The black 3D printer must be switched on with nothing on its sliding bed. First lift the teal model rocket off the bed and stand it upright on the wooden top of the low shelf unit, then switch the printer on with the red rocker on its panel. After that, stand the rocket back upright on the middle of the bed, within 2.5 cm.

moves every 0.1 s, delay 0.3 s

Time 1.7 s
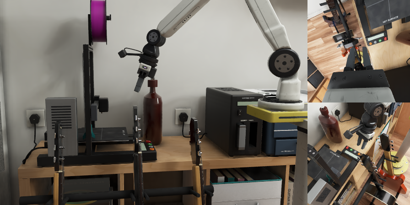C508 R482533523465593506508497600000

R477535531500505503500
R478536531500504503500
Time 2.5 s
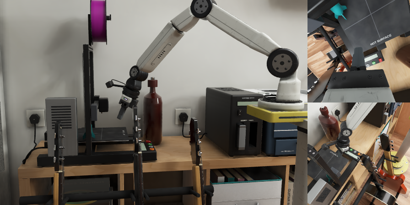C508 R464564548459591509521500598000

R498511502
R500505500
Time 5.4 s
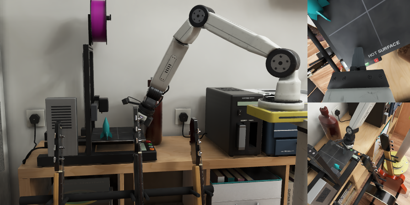C508 R480579554457589510523500597000

R491480494499499500500
R483472491498499501540
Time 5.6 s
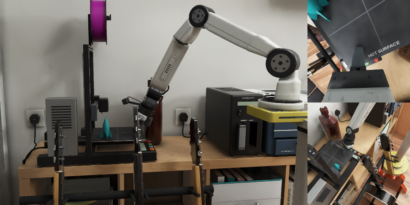C508 R480579554457590510523500597000

R476470486498499500540
R471471483499499500540
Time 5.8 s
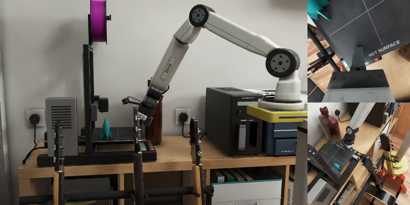C508 R479576553457590510523500597000

R470475483500500499540
R471480484500500498524
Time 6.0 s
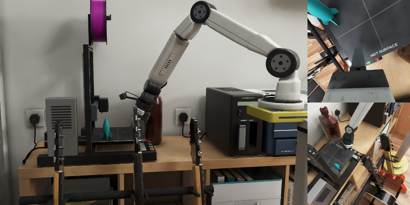C508 R475570551456590508522502598015

R475485487501501498500
R479491490
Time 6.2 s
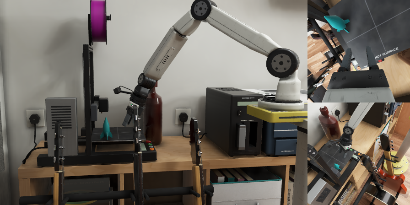C508 R469564547457590507521502598055

R484498494501501500500
R489503497
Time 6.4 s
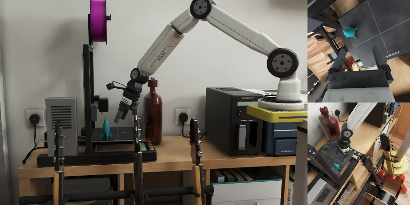C508 R463560544458591508521502598068

R495504499
hold
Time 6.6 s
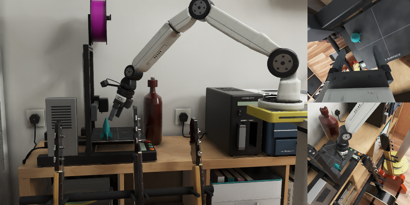C508 R458559542459591509522501598068

R499500500
hold
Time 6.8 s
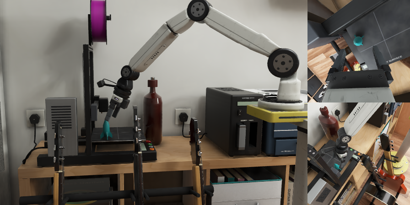C508 R457560541459591509522500597068

R500500500
R498505500
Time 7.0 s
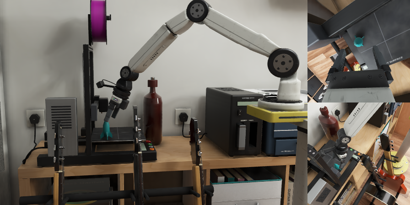C508 R457560541459591509522500597068

R494513501
R492519502500500500478
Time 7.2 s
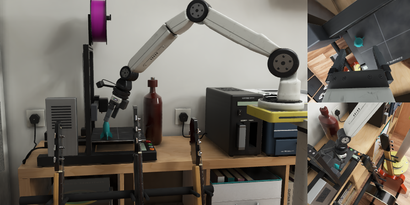C508 R456560541458591509522500597068

R491520502
R492517502
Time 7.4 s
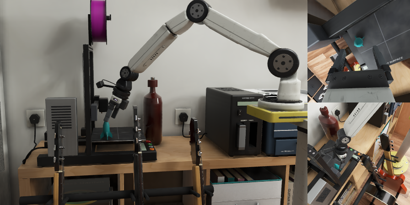C508 R456561541458591509522500597068

R494513501
R496508501
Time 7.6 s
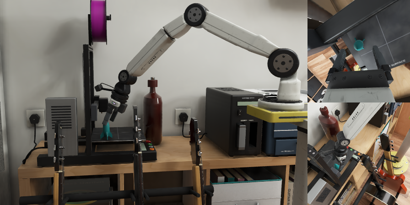C508 R454566542459591509522500597049

hold
hold
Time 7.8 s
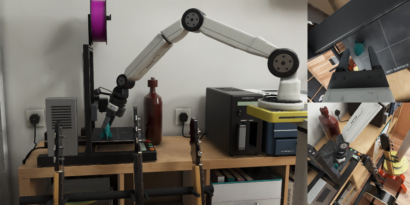C508 R452569542459591509522500597046

hold
R500500500500500500471
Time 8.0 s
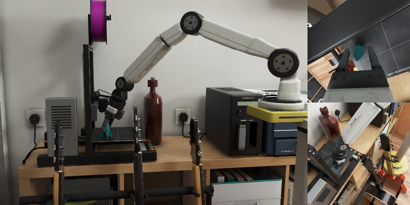C508 R451571542459591509522500597046

hold
hold
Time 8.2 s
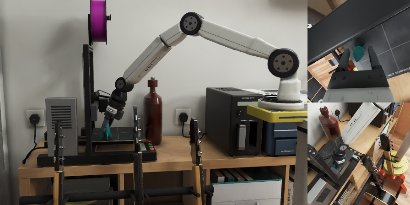C508 R451570542458591509522500597046

hold
hold
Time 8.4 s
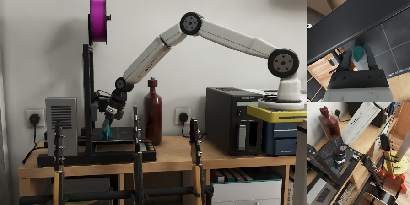C508 R451570542458591509522500597021

R501500500500500500495
hold
R500500500
hold
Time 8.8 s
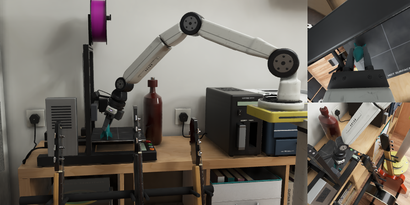C508 R451570542458591509522500597021

R500499500
R503493500
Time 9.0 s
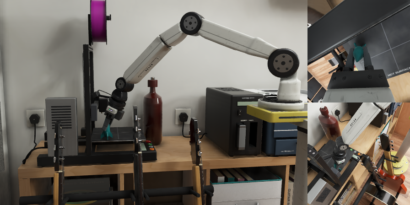C508 R452570542459591509522500597021

R508487501
R519486502500501500500
R531487504500502499500
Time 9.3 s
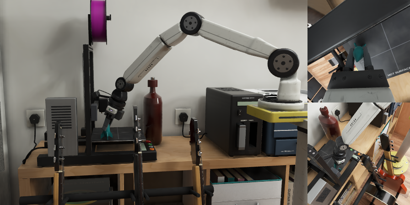C508 R452569542458591509522500597021

R541491507500503499500
R546495510500503500500
